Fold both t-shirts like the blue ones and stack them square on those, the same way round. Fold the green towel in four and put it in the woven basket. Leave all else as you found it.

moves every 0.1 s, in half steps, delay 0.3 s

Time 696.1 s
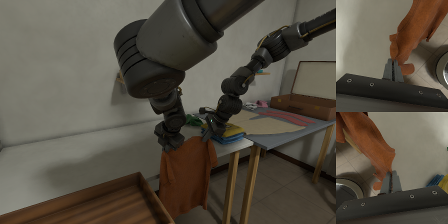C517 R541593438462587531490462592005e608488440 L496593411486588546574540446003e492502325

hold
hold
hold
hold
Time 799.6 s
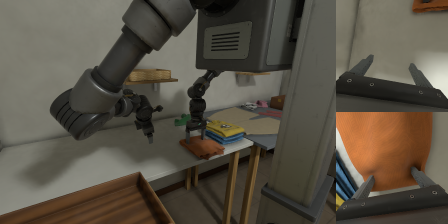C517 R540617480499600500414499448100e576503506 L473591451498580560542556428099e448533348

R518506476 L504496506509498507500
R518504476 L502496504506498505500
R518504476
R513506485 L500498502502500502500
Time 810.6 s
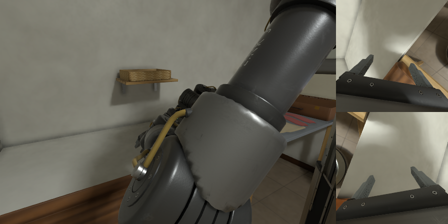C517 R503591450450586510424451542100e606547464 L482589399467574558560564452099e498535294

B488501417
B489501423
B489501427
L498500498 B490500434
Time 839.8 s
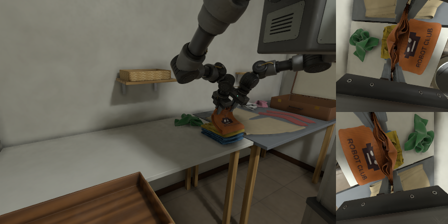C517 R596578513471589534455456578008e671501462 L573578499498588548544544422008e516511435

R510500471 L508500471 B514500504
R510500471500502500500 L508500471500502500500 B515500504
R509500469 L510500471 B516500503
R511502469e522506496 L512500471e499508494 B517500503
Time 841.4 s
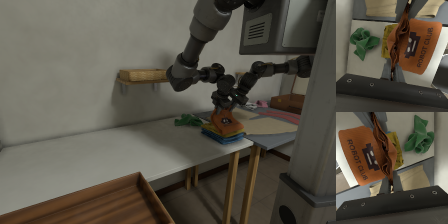C517 R596578513471589534455456578008e680509484 L572578500498587549545544422008e512521447

R507500483 L507500485 B508500502
R505500488 L505500488 B506500502
R503500492500502500500 L503500492 B504500501
R503500494 L501500494 B503500500
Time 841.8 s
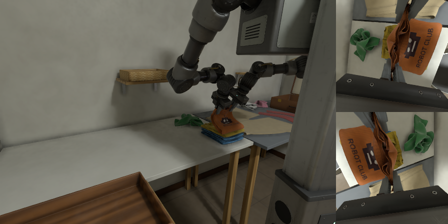C517 R596578514470589534455456578008e681510487 L572578500498587549544544422008e513523449

R504500496 L504500498
hold
R502500500
hold
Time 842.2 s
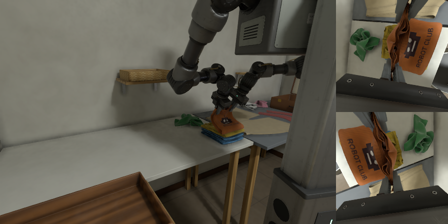C517 R596578514471589534456456578008e681511488 L573578500498587549544544422008e513524449

hold
R500502500 L500502500
R498510504498500500500 L498510504498500500500
R495520508494500499500 L495520508494500499500
R491532513492500499500 L491532513492500499500
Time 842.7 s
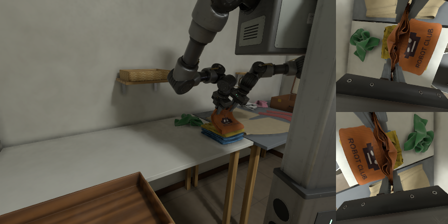C517 R597578514471589534456456578008e681511488 L573578500498587549544544422008e513524450

R490538519490498499500 L487540517490500497500
R488542521490498499500 L488542521490500497500
R486540523490500497500 L488538525490500495500
R488542523488500495500 L486540523488500495500
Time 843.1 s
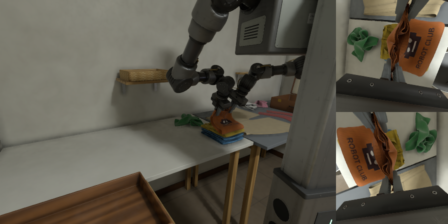C517 R596583516471591530455459580008e678511488 L572583502498589545545541421008e511522451

R486540525486498495500 L484538525486498495500
R484538525484498497500 L486540525486498495500
R486538525486500497500 L488540523486500495500
R490532519490500497500 L489532517490500497500
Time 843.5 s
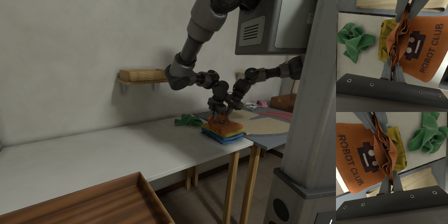C517 R593592520473594523454467582008e669511488 L569592507500593538546533418008e510519454

R495522510494500497500 L493520513494500499500
R498510504 L497510506
L498504502498500500500
hold
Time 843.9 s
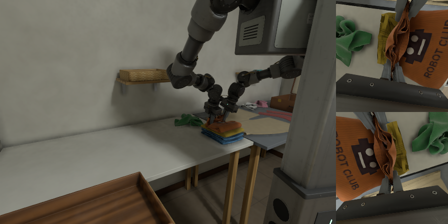C517 R590599525475596514452475584008e659510489 L566599511502596530547525416008e513519456

hold
hold
hold
hold
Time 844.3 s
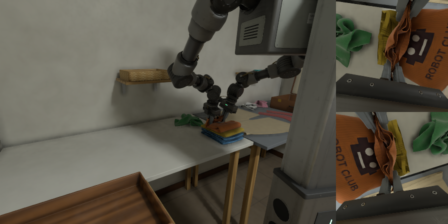C517 R590600525475596513453476585008e659510489 L566600512502596529547524415008e513518456

R503490494504500502500 L505490494504500500500
R507476487508500503500 L509478485508500501500
R514464479514502505500 L512464479514502505500e481500492
R516454475516502505500 L516454475516502505500
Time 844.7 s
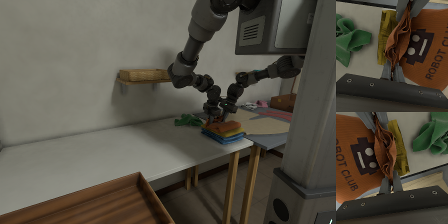C517 R590599525475596514453475584008e660510489 L566599512502596530547525416008e513519456

R518450470516502503500 L518448472516502505500
R516448473514502503500 L518448470514502503500
R516450471512502503500 L516450471512502503500
R516450473510502501500 L514452473510500501500
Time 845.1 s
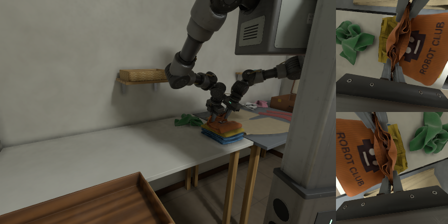C517 R593590520472593525454464582008e673512488 L570590507500592540546535418008e509519454

R512460477508500501500 L512460479508500501500
R509472485506500501500e514492505 L509474485506500501500
R503486494 L505486494
R500494500
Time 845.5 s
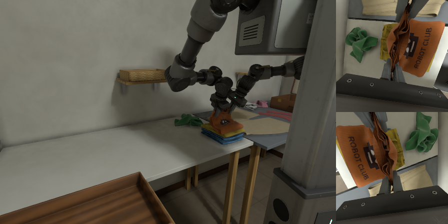C517 R596581515471590533456457579008e680511487 L572581501499588547545542421008e511522450

hold
hold
hold
R500500500 L500500500
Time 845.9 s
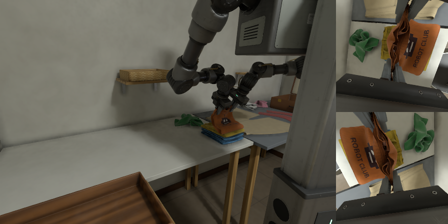C517 R597579514471590534456456578008e681511488 L573579501499588548544543422008e512524450

R500500504 L499500506 B498500500
R499500510 L497500512 B495500500
R497500516 L497498516 B492500500
R496498520 L497498516 B489500500
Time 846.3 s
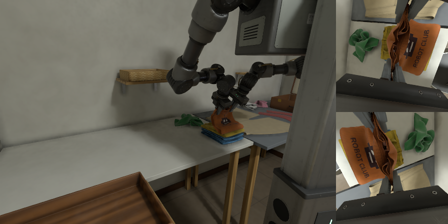C517 R597579514471590534456456578008e681511488 L573579501499588548544543422008e512524450

R496498524 L496498520 B487500500
R496498526 L496498526 B486500500
R496498528 L497498530e492478521 B485500500
R495500531 L497500532 B484500500
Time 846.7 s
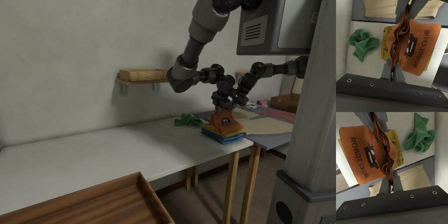C517 R597579514471590533456456578008e680509485 L573579501499588548544543422008e512522448

R495500531 L495498531 B485500500
R495498531 L496500528 B485500500
R496498528 L494498529 B486500500
R496500524 L496500524 B487500500
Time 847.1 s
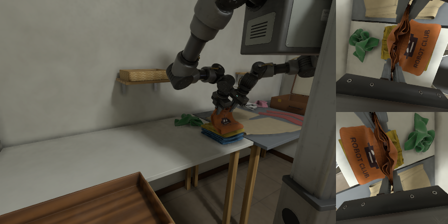C517 R597579514471590533456456578008e679508480 L573579501499588548544543422008e512518445

R498500520 L498500520 B490500500
R497500516 L497500516 B492500500
R499500510 L499500510 B495500500
R499500506
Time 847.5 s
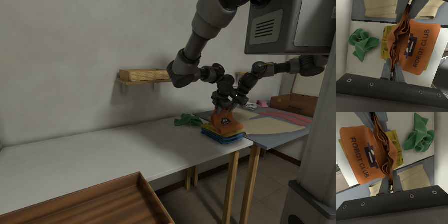C517 R597579514471590534456456578008e678506476 L573579501499588548544543422008e513516442

L500500502
hold
hold
hold
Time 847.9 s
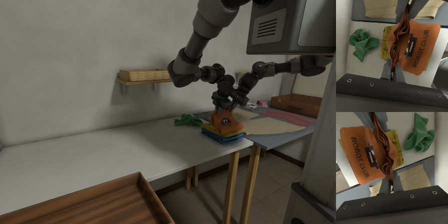C517 R597579514471590534456456578008e678506475 L573579501499588548544543422008e513515442

hold
R505488492504502502500 L505488492504502502500
R511476483510502501500 L508476481510502501500
R518462472514502501500 L516462471514502503500
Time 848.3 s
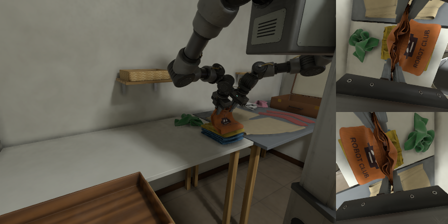C517 R597579514471590534456456578008e678506475 L573579501499588548544543422008e513515442

R521454462518504502500 L519454462518504502500
R522450458520504504500 L523450460520504504500
R522454456520504502500 L524452458520504504500
R522452458518504502500 L526450458518504504500e533562439
